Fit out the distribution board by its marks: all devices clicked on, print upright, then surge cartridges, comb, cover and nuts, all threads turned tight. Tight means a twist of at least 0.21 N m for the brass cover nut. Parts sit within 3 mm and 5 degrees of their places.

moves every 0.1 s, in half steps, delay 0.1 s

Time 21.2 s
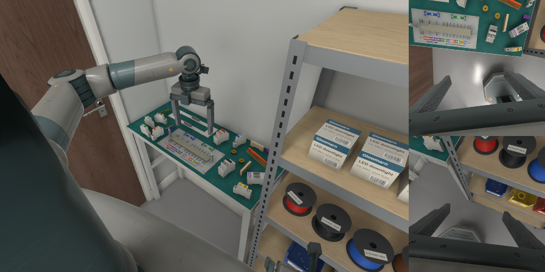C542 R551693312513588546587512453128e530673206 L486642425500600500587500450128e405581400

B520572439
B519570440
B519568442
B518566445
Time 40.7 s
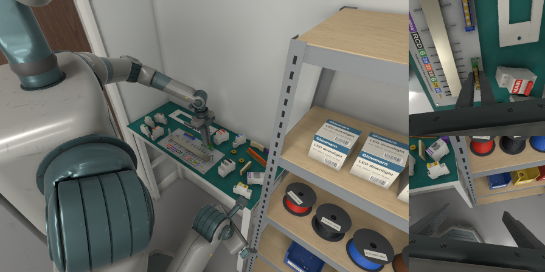C542 R521693340535588533551512415128e449673261 L494716476510599491567500574013e412611489

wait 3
L498498499
hold
hold
L500504500
L499510502
L500516500
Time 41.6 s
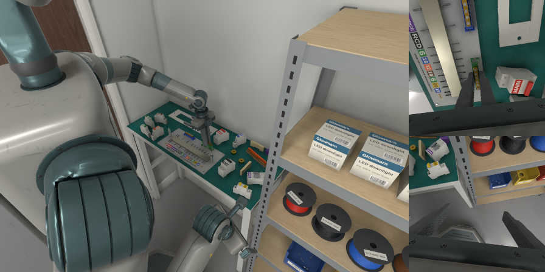C542 R521693340535588533551512415128e449673261 L494716476510599491567500574013e412611489

L498518499
L499518497
L499518497
L499520497
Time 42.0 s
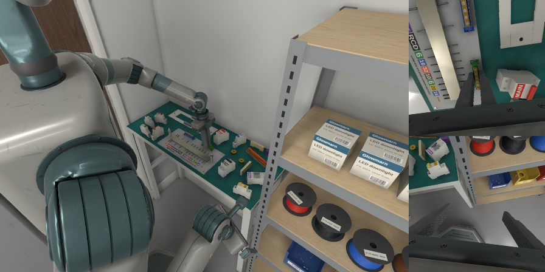C542 R521693340535588533551512415128e449673261 L494720477510599491567500574013e413613488

L499522497
L498526499
L498528499
L498528499502498501500
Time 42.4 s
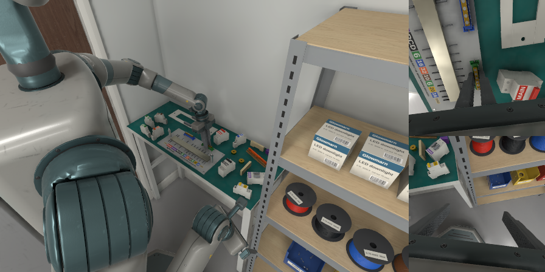C542 R521693340535588533551512415128e449673261 L494721476511599491567500574013e413614488

L498526499
L498516499
L498506499
L498502499
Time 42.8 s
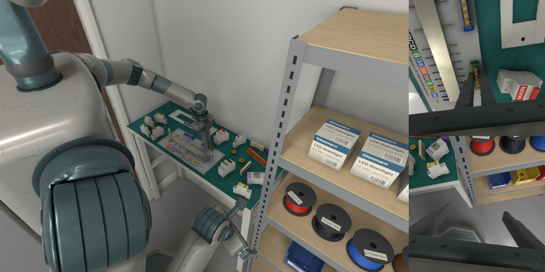C542 R521693340535588533551512415128e449673261 L494721476511599491567500574013e413614488

L498498499
hold
hold
hold
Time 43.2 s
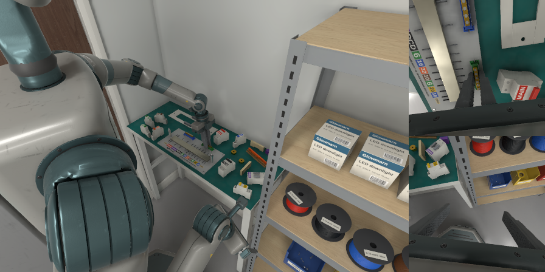C542 R521693340535588533551512415128e449673261 L494721476511599491567500574013e413613488

L500498500502500501510
L500498500502500501508
hold
L499496497
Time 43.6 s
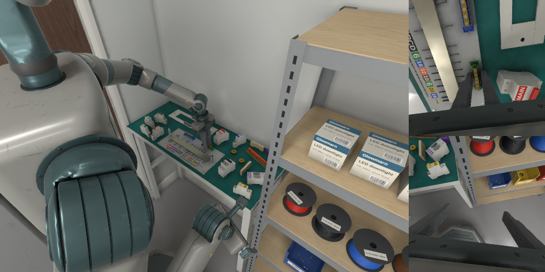C542 R521693340535588533551512415128e449673261 L494721477510599491567500574021e413613488

L500494496
L499482497
L501464498
L505432498500504500500
L516400497503510497500
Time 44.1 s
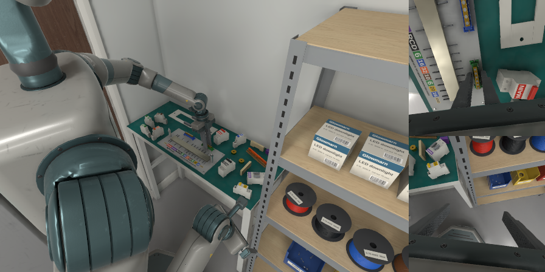C542 R521693340535588533551512415128e449673261 L495718477510599492567499574021e412611489

L544370495509530493500
L580356491515552488500
L621360490525580486500e576450509
L652378488532598484540e607456499
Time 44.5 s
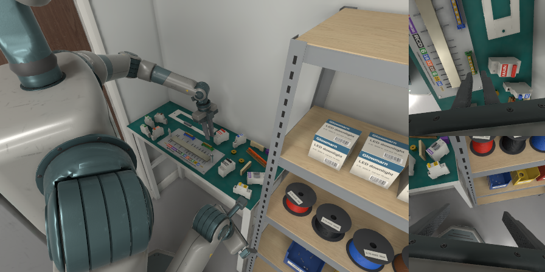C542 R521693340535588533551512415128e449673261 L502699476513599494579493561021e415604492

L671410487538610484540
L677444489542616486540
L680480488547616488540
L677512489549616488500
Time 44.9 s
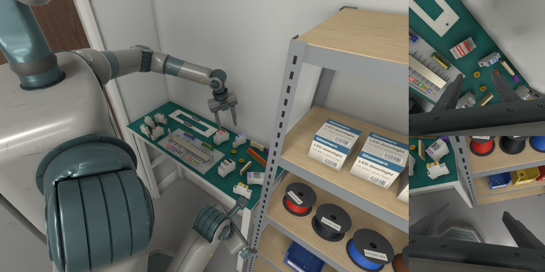C542 R521693340535588533551512415128e449673261 L528685475521598504598479505081e436600489

L667548487550608493500
L647580489546596496500
L612602491537572497500
L573610493525548496500
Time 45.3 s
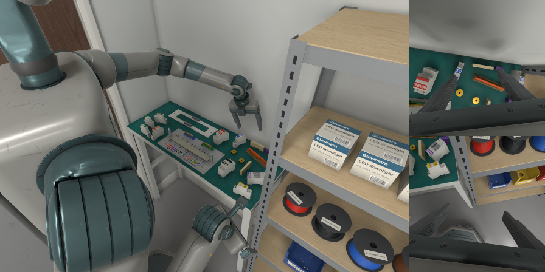C542 R521693340535588533551512415128e448672261 L554693474529595513583482446097e457604478

L537594497514526497500
L513570499
L502542501
L498520499
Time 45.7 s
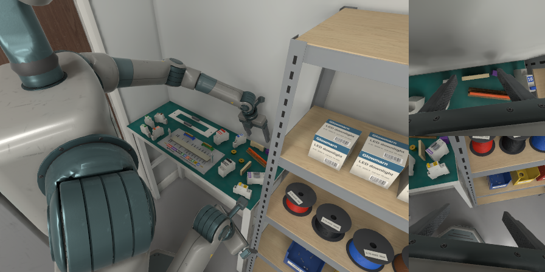C542 R521693340535588533551512415128e448672261 L561707473533593516573486433097e462611472

hold
hold
hold
hold
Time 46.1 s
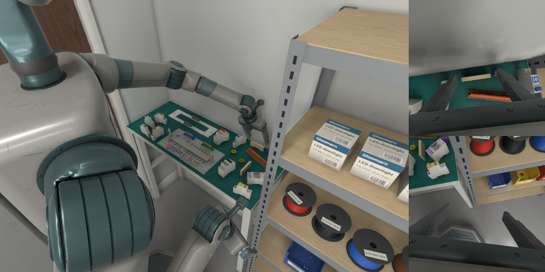C542 R521693340535588533551512415128e448672261 L561709473533593516573486433097e462611471

L497512497
L497528497
L498540495
L499540497
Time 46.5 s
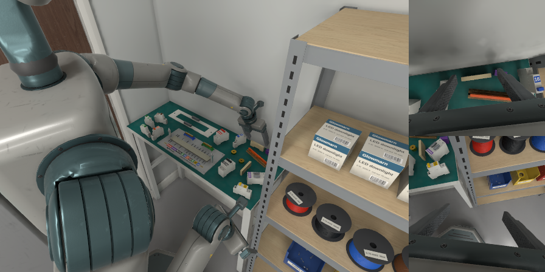C542 R521693340535588533551512415128e448672261 L561712473533593516573486433097e462612471

L499534497502500501500
L499524497
L499512497
hold
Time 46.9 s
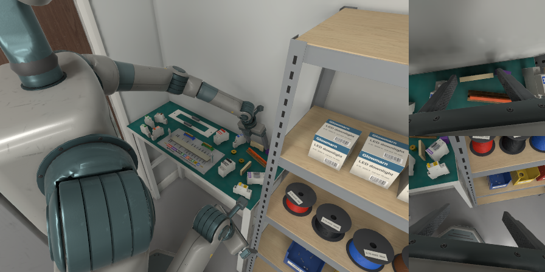C542 R521693340535588533551512415128e448672261 L561717473533593517573487433097e463616468

hold
L498498499500500500470
hold
hold
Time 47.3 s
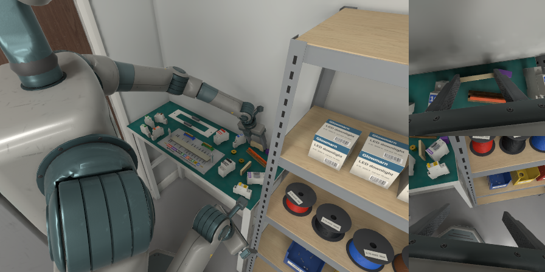C542 R521693340535588533551512415128e448672261 L561717473533593517573487433080e463616468

hold
hold
hold
hold
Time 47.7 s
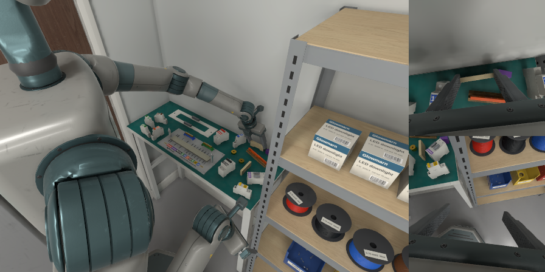C542 R521693340535588533551512415128e449672261 L561717473532593517573487433079e464616468

L497492497
L497476497
L490444498498496499500
L480412501498492499500
L452386508495482502500
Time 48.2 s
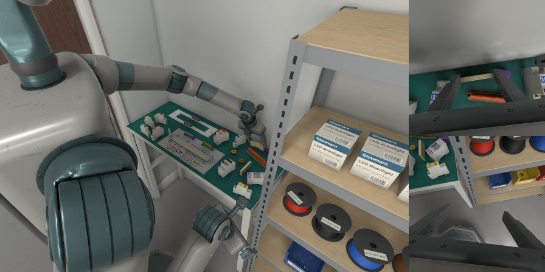C542 R521693340535588533551512415128e449673261 L561714473532593517573487433079e463614469

L420378515492470504500
L385392523491456507500
L357414528491446507500
L341448532490438509500
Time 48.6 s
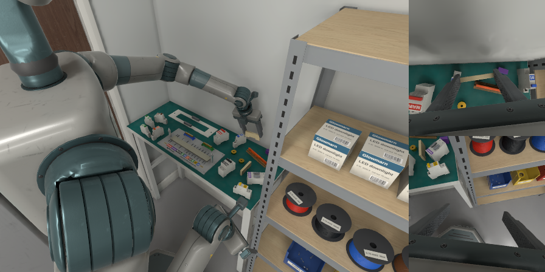C542 R521693340535588533551512415128e448672261 L551697475529594518581486444079e453605480

L334472534492436510500
L331488535493434508500
L329496535495432507500
L329498535497432507500
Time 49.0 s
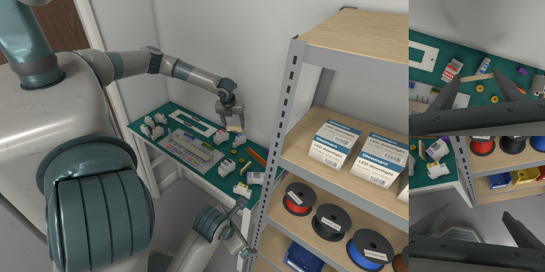C542 R521693340535588533551512415128e448672261 L527690480519596522596487474079e436601488

L330500533500432506500
L330510533502434507500e399486520
L332522533502434505500
L332538533505434504500
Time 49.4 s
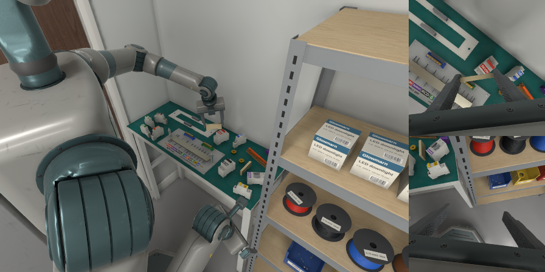C542 R521693340535588533551512415128e449673261 L497691487506596526598490515079e414599493

L332550533507434503500
L332560533510434502500
L334564532512436502500
L343562531512438502500
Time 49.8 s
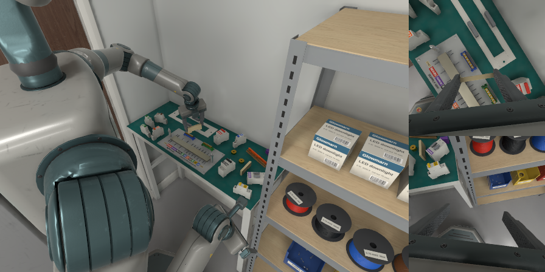C542 R521693340535588533551512415128e449673261 L474698491496596529589491544079e402599493

L355556527512444502500
L387544522511456500500
L418530514508470501500
L454516509504482500500
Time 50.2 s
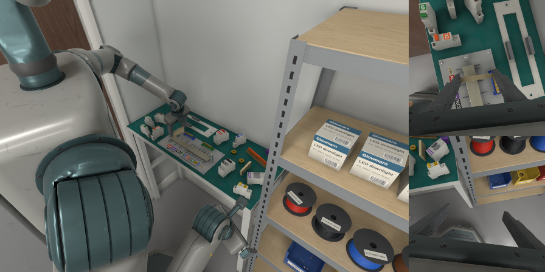C542 R521693340535588533551512415128e449673261 L449708497485593532570487570079e390600492

L478506502
hold
hold
hold
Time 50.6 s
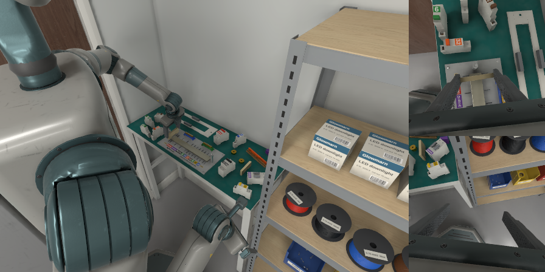C542 R521693340535588533551512415128e449673261 L445710498483593532566486574079e388600492

L499496497493502506500
L499494497489502513500
hold
L501494496493500508500
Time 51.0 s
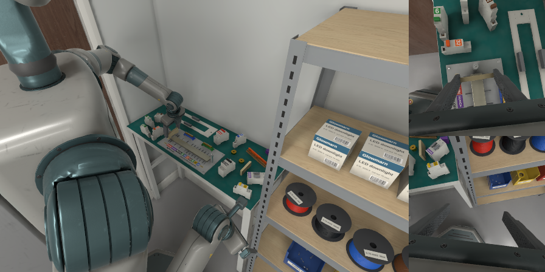C542 R521693340535588533551512415128e449673261 L445710498479593529567492574079e390600492

hold
hold
hold
hold
L499506497
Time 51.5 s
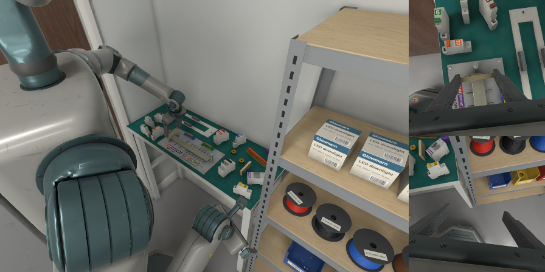C542 R521693340535588533551512415128e449673261 L445709498478594527567494574079e391600492

L499516497
L499522497
L498524499
L498520499
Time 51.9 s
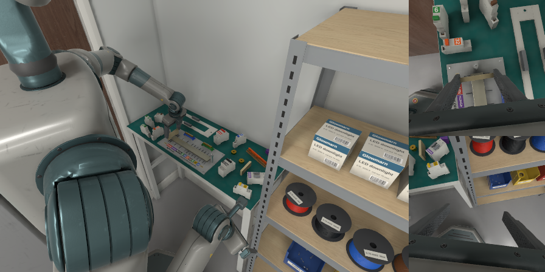C542 R521693340535588533551512415128e449673261 L445712498477594527567494574079e391601492

L499520497
L499520497
L499522497
L499522497
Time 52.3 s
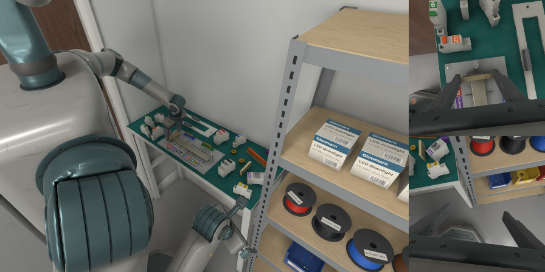C542 R521693340535588533551512415128e449673261 L445716498478594527567494574079e392603491

L499526497
hold
hold
L499516497
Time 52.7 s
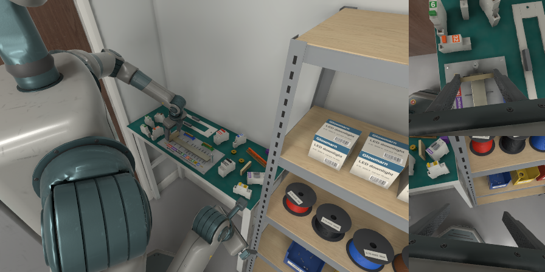C542 R521693340535588533551512415128e449673261 L445716498477593528567494574079e393604491

L497504497
L497500497
L499496497e499490504
hold
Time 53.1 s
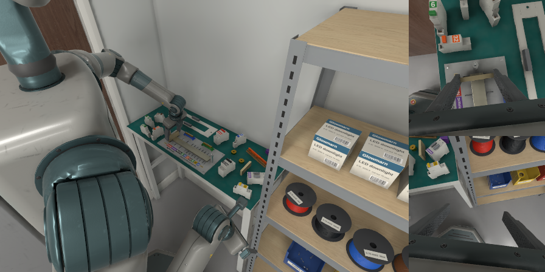C542 R521693340535588533551512415128e449673261 L445716498477593528567494574079e393604491

hold
hold
hold
L499496497498500499510
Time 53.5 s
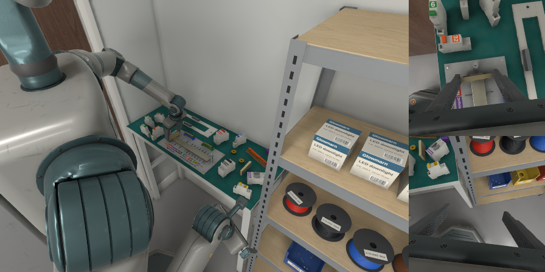C542 R521693340535588533551512415128e449673261 L445716498477593528567494574079e393603492

L499496497498500499509
L499494497
L499484497
L501470496
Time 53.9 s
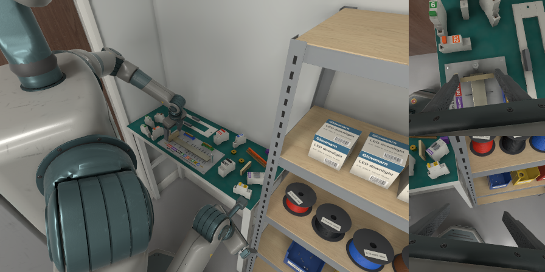C542 R521693340535588533551512415128e449673261 L445715498478594527567495574088e393602492

L515442495498502499500
L533420493496504499500
L567414491491506495500
L599424486488510493500
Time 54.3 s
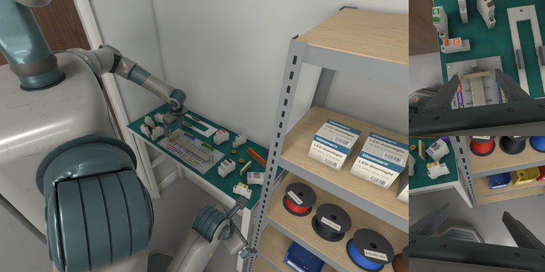C542 R521693340535588533551512415128e449673261 L449705497479594526568495573088e392598493

L630448482482514491500
L653470480481516489472
L661488479479516488500
L667496477480516486500
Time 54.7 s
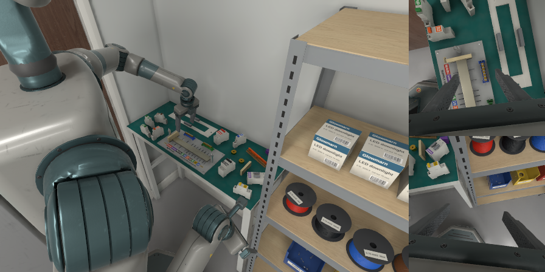C542 R521693340535588533551512415128e449673261 L468699495485597519572498569073e399599493

L668500477480516486500e612524486
L667504477480518484500e616522481
L657508479480516484500
L644512481484516486500
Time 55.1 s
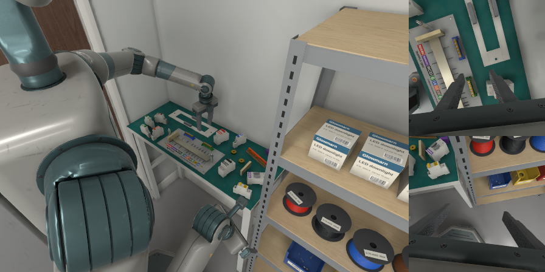C542 R521693340535588533551512415128e449673261 L497700492494600507579501561060e421604491

L613512484487512489500
L581508488491508490500
L546504491
hold
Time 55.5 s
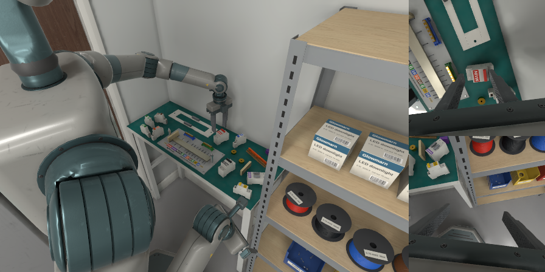C542 R521693340535588533551512415128e449673261 L513702490499600500582501557060e432607487

L505500498501502498500
L501498498
hold
hold
L501514498
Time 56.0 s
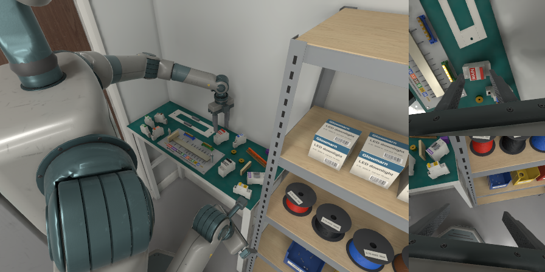C542 R521693340535588533551512415128e449673261 L514702490500600500583500556060e433607487

L501528498
L501542498
L501542498
L499536497
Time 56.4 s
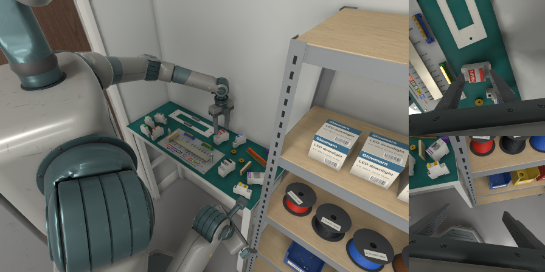C542 R521693340535588533551512415128e449673261 L514706490500600500583500556060e434609486

L499526497
hold
L499504497
hold
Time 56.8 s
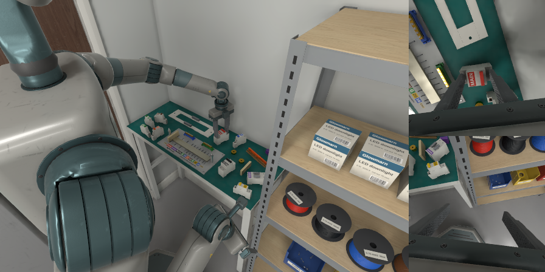C542 R521693340535588533551512415128e449673261 L514711490500600500583500556060e435611485

L499498497500500500471
hold
hold
hold
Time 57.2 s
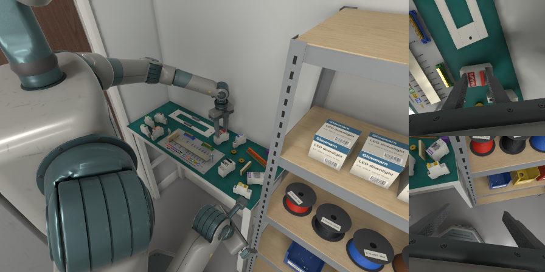C542 R521693340535588533551512415128e449673261 L514711490500600500583500556043e435611485

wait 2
L494492498500490500500
L485484499500476500500
L468470499500452500500
L453456500500430500500
L439444499500408500500
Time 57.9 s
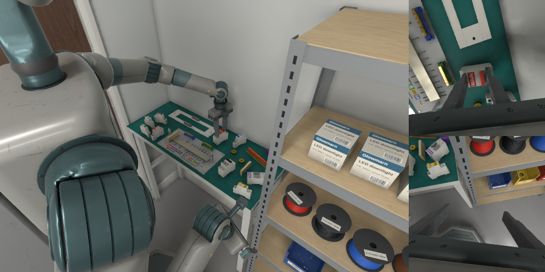C542 R521693340535588533551512415128e449673261 L512710490500600500576500565043e433611485

L432438500501394498500
L426444498500388500500
L425452500498384499500
L425468500498382499500
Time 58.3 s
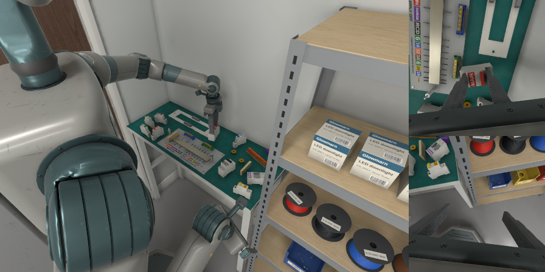C542 R521693340535588533551512415128e449673261 L502701490500600501534499594043e421607490

L425480500500382500500
L425490500500382500500
L425494500500382500500
L425494500500382500500
